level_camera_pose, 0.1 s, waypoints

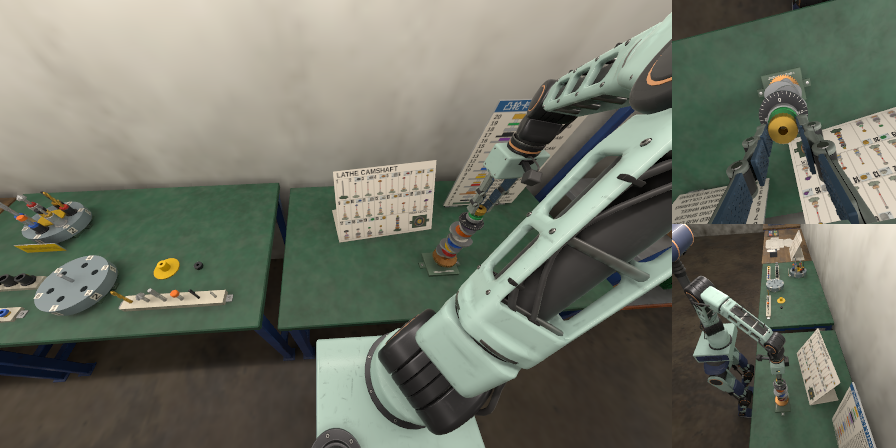R 412 464 439, 0 100 0, -99 0 -11, 32. Base. Camera 806, 0 78 63, 100 0 0
R603616360500600500401500489032 B500500500

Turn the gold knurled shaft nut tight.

R602616359500600500416500555001
